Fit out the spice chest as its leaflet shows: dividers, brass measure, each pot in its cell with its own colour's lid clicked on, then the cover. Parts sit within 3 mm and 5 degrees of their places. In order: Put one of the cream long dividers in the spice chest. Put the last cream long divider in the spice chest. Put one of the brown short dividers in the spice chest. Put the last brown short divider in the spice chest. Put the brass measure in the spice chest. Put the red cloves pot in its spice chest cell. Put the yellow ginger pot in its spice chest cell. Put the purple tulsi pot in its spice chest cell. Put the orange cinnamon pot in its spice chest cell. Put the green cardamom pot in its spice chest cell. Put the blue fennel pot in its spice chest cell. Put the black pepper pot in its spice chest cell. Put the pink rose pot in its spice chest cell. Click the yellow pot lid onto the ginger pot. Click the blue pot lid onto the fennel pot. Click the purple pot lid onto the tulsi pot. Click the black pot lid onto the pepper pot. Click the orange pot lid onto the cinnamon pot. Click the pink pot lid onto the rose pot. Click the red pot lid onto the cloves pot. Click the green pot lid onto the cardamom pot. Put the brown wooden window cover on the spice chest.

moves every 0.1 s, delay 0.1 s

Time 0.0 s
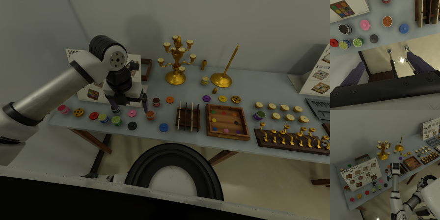C556 R466599317500600500599500487110e413558246 E508556

hold
R500497500
R500490500e500491500
R500482500e500482500
R500476500e500476500
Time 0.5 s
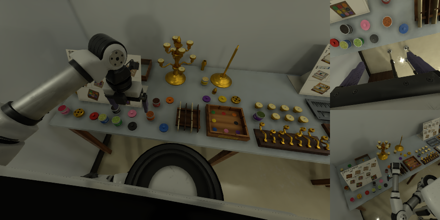C556 R466599317499600500599501487110e413559246 E508556

R500475500e500476500
R500478500e500478500
R500486500e500484500
hold
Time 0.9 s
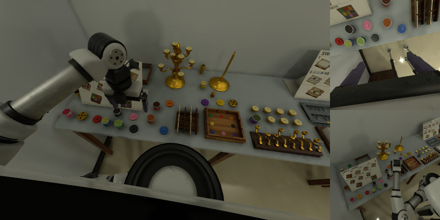C556 R466598317499600500599501487110e413559246 E508556

hold
hold
hold
hold
R508500503500500500460
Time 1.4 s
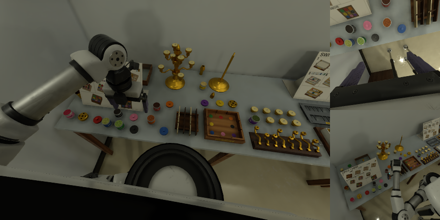C556 R466599317500600500599500487110e413558246 E508556

R519500507500500500460
R534501513500500500460
R544503517
R551506519500501500460e511482556
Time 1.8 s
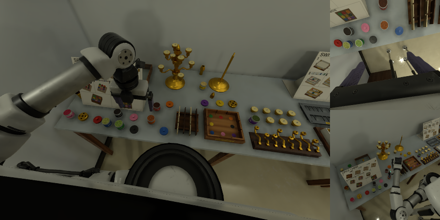C556 R473599319499600500599501487107e414556253 E508556

R554510519500501500460e515483559
R554515519500500499460e519488560
R552522519500500499460e522495559
R548529518500500499472
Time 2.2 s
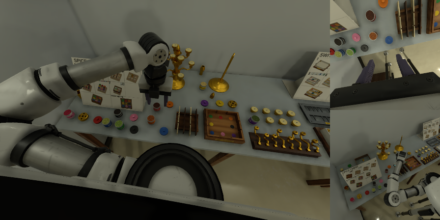C556 R493603327499600500599501487050e420550277 E508556

R544536516
R537543513
R531548511
R524553508
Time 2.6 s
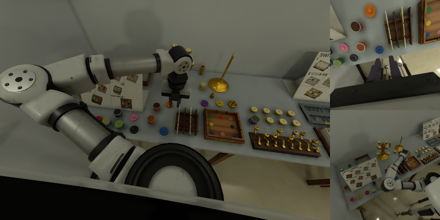C556 R511617334499600499599500487022e429552298 E508556

R519556506
R512556504500501500500
R507553502
R503542501
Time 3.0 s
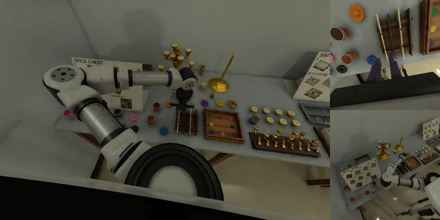C556 R519639337499600499599500487022e436562310 E508556

R502529500501500499500
R500515500
hold
R500500500
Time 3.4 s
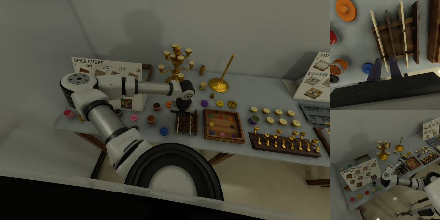C556 R520652338500600500599500486022e437569312 E508556

hold
hold
R498506502
R497513503
R496522503500499500500
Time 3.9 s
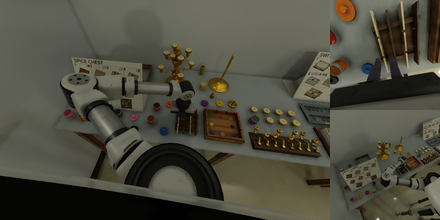C556 R520653338500600500599500486022e437569312 E508556

R498527502
R499526501
R500520500
R500510500
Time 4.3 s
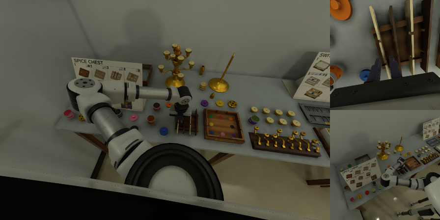C556 R519662339500600500599500487022e438575313 E508556

hold
R500500500
hold
hold
R500500500500500500478
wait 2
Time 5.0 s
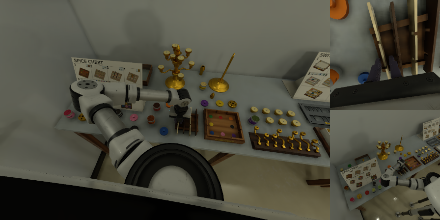C556 R519665339500600500599500487022e438576313 E508556

hold
hold
hold
hold
hold
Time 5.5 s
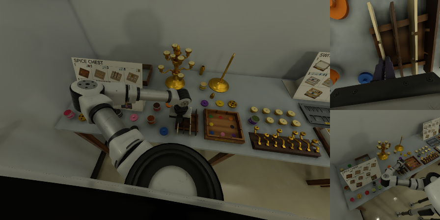C556 R519665339500600500599500487004e438576313 E508556

R500491500
R500480501
R502465501500498500500
R505457499500496500500e498479497
R512458498500490501500
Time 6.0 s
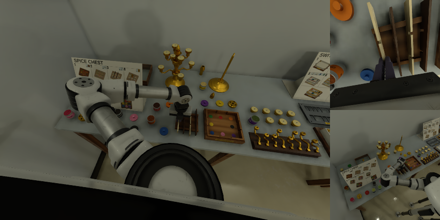C556 R519658339500600500599500488004e438572313 E508556

R520467497500485501500
R527478496499481500500
R530485495499480500500
R531491494500480500500
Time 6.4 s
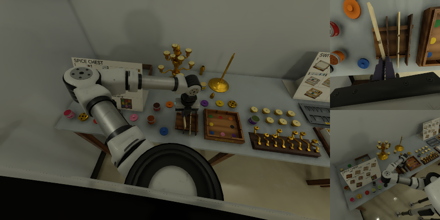C556 R526644338500600500600500506004e441566316 E508556

R532495494500480500500
R532498494500480500500
R533499494500480500500
R533500494500480500500
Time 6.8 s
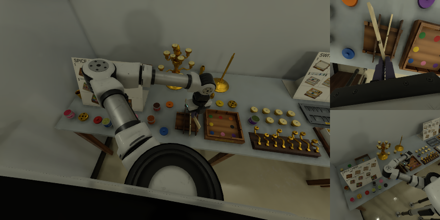C556 R539641335500600500594500534004e452565324 E508556

R533500494500480500500
R532500495500480500500
R532500495500480500500
R533501494500480500500
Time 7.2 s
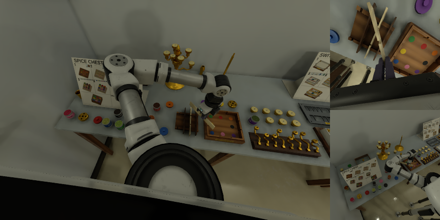C556 R552641333499600500581501559004e465566331 E508556

R533500494501480500500
R533500494501480500500
R532500494500480499500
R533501494500479499500
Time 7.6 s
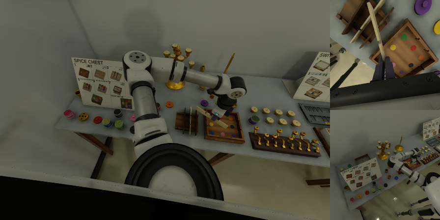C556 R566641331499600500562500579004e478567336 E508556

R533502494500479500500
R532504494500480500500
R531508494500481500500
R528517495501481500500
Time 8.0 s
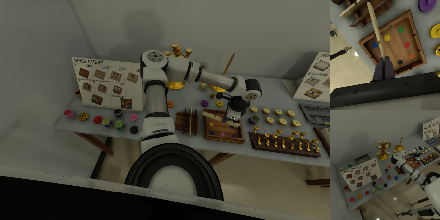C556 R579642329500600500537500593004e491568339 E508556

R525525496501483500500
R516527497500489500500
R507523498500495500500
R502513499
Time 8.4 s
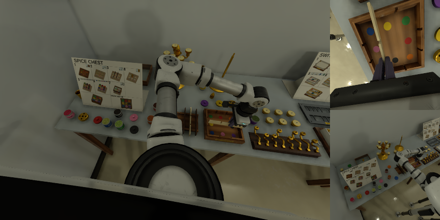C556 R589650327499600500515500599004e502573340 E508556

R500505500
hold
hold
hold
R500500500
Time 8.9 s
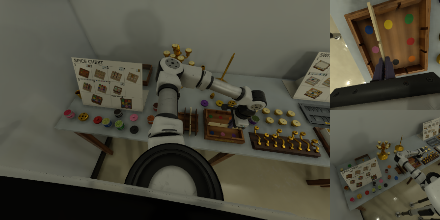C556 R589654327499600500514500599004e503575340 E508556

R501502500500499500500
R502504500500499499500
R502505500500499499500
R501506500
R500506500
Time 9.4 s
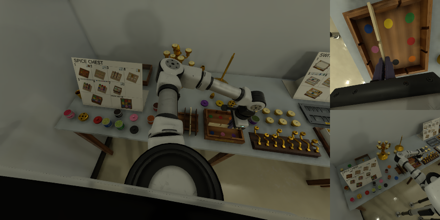C556 R590655327500600500513500599004e503576340 E508556

R500506500
R500506500
R500507500
R500507500
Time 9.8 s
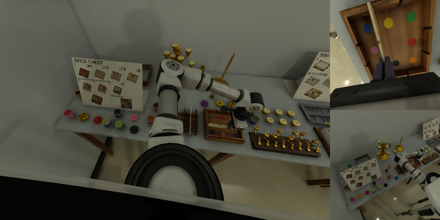C556 R590657327500600500512500599004e504577340 E508556

R500506500
R500505500
R500506500
R500506500
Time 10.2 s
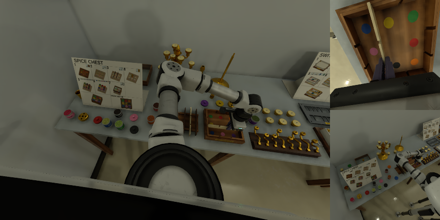C556 R590660327500600500512500599004e504578340 E508556

R500506499
R500506499
R500506500
R500506500
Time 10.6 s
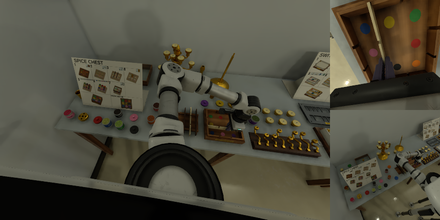C556 R590662327500600500512500599004e504580340 E508556

R500504500
hold
hold
R500500500
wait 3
R500501500500500500518
hold
hold
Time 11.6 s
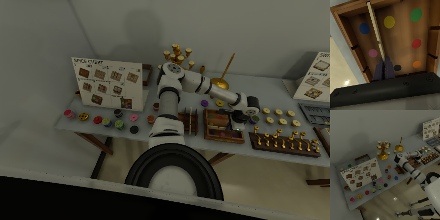C556 R590663327500600500512500599004e504580340 E508556

hold
hold
hold
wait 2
R500491500
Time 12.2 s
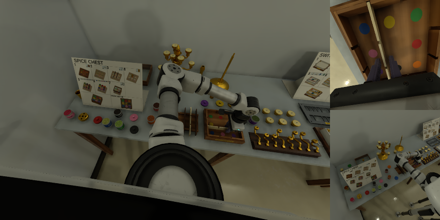C556 R590663327500600500512500599022e504580340 E508556

R499482501500499500500
R496470502500495500500
R492465503500490500500
R487468506500485500500
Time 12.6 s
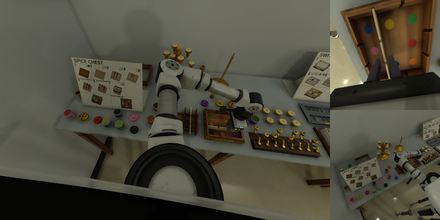C556 R589655328501600500508500600022e503577340 E508556

R483477507500481500500
R479485508500479501500
R477489509500479501500
R476493509500479500500
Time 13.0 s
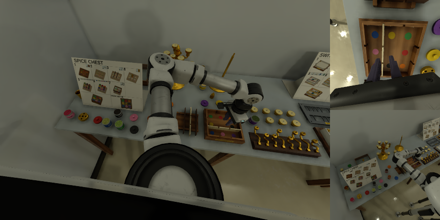C556 R582646330500600501482499598022e495571339 E508556

R475496509500479500500
R475498509500479500500
R475499509499479500500
R475500510499479500500
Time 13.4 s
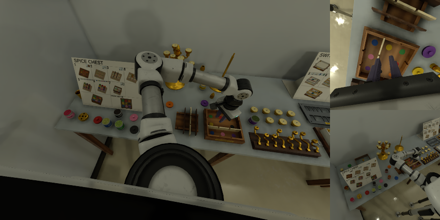C556 R571645334500600501454500589022e485568338 E508556

R475500510500479500500
R475500509500479501500
R474500509500479501500
R474500509500480500500
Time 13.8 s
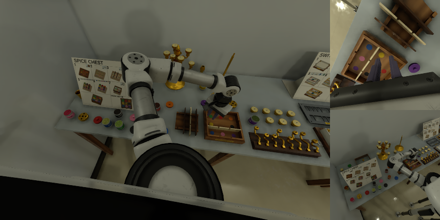C556 R561644337500600500430500572022e475567335 E508556

R474500510500480500500
R475500510500479500500
R475500510500479501500
R475501509500479500500
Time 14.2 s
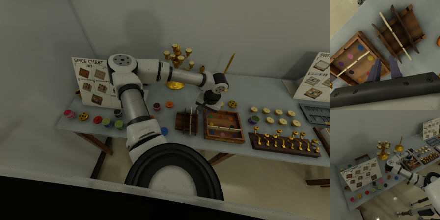C556 R551645341500600500413500549022e465566331 E508556

R475503509500479500500
R476509509500479500500
R478515508500481500500
R484520506500487500500e488513494
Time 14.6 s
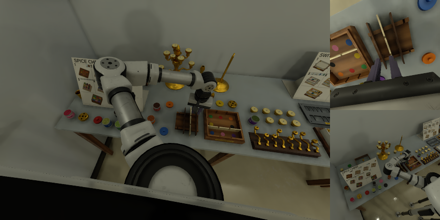C556 R541647345500600500402500522022e457566327 E508556

R491521503500493500500
R498514501
R500506500
hold
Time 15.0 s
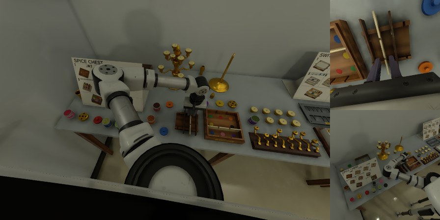C556 R538654346500600500401500512022e453571325 E508556

hold
R501505499
R501512499
R501520499
R500524499
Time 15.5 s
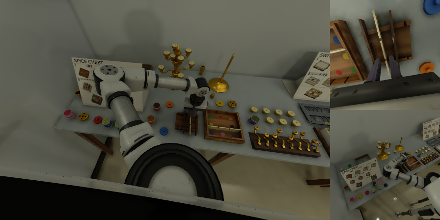C556 R538656346500600500401500513022e454572326 E508556

R500522499
R500517500
R500509500
R500504500
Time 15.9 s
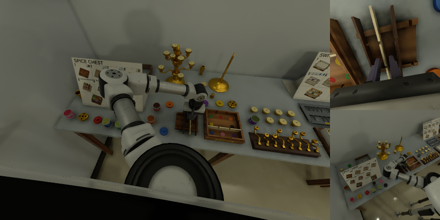C556 R538664346500600500401500512022e455577327 E508556

hold
hold
hold
R500499500500500500478
hold
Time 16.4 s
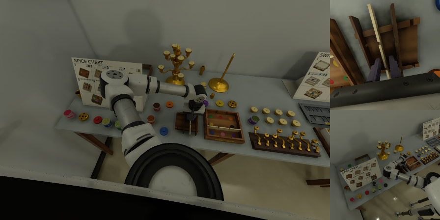C556 R538665346500600500401500512022e455577327 E508556

R500500500
hold
hold
hold
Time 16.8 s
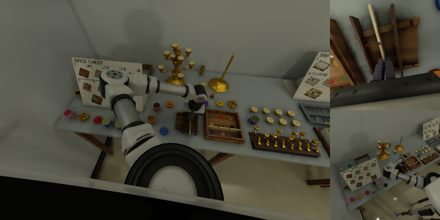C556 R538665346500600500401500513004e455577327 E508556

hold
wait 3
R500491500
R500481500
R502467501500501500500
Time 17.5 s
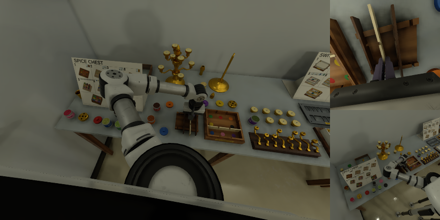C556 R538663346500600500401500512004e455577327 E508556

R503460501500504501500
R508462500500510501500
R513470499499516500500
R518479498499519500500
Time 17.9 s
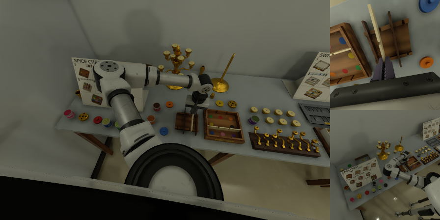C556 R540649345500600500402500522004e455568326 E508556

R521485499500520500500
R523490498501520500500
R524492498500520500500
R525495498500520500500
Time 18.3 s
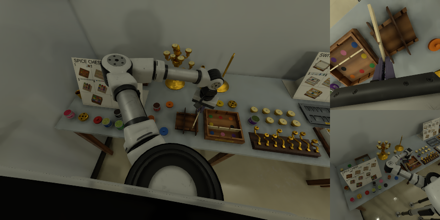C556 R549643345500600501412500548004e461565330 E508556

R525497498500520499500
R526498498500519499500
R526499497500519499500
R526500497500520500500
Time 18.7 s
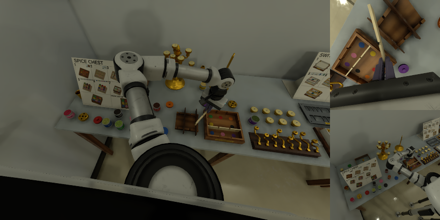C556 R559641344500600500428500570004e470566333 E508556

R525501498500520500500
R525500498500520500500
R525500498501520500500
R526500498501520499500
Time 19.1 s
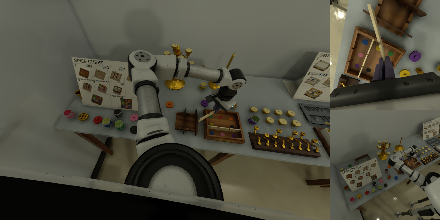C556 R569641343500600500450500587004e480567337 E508556

R526501497500519499500
R525501498500519500500
R525503497500520500500
R524506497500520500500
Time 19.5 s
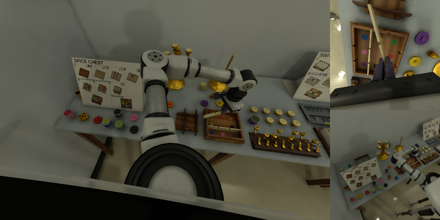C556 R580641342500600500476500597004e490568339 E508556

R524509498500520500500e523511503
R521515498500519500500
R518521498500518499500
R512524498501512499500
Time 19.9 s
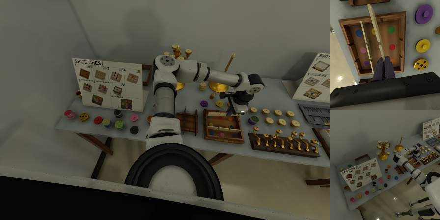C556 R589647341500600500503500600004e499573340 E508556

R506521500501506500500
R502513500500502500500
R500505500
hold
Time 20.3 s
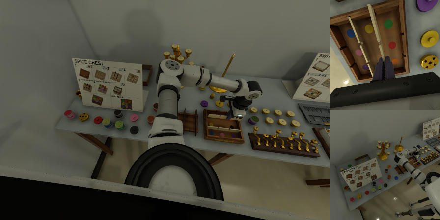C556 R591654341501600500512500599004e503577340 E508556

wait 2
R500499500
R499501500500501500500
R499504500
R499506500
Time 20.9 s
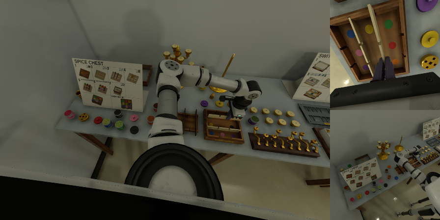C556 R591655341501600500512500599004e503577340 E508556

R500506500
R500506500
R500506500
R500506500
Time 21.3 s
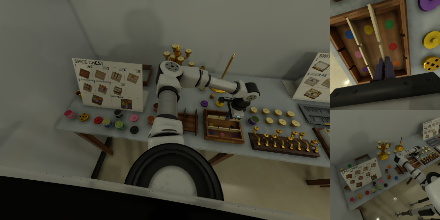C556 R591657341501600500513500599004e503578340 E508556

R500506500
R500506500
R500506500
R500506499
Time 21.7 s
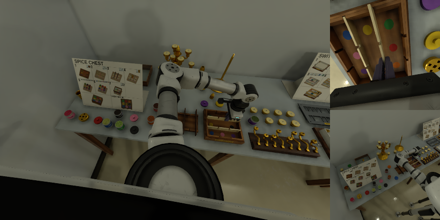C556 R591660341501600500512500599004e503580340 E508556

R500507499
R500507500
R500506500
R500506500
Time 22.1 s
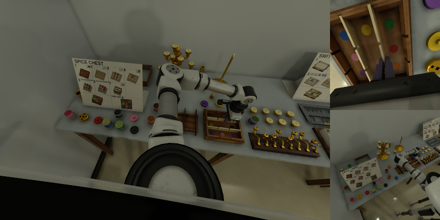C556 R591662341501600500512500599004e504581340 E508556

R500506500
R500506500
hold
hold
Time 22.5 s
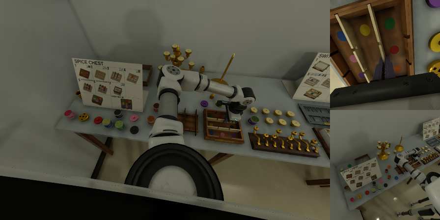C556 R591664341500600500512500599004e504582340 E508556

R500501500500500499518
hold
hold
hold
hold
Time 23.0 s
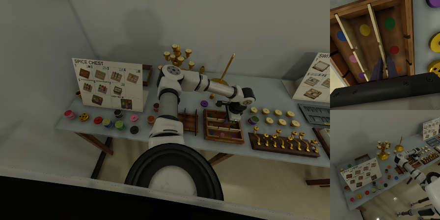C556 R591665341501600500512500599019e504582340 E508556

hold
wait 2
R500501500
R500502500
hold
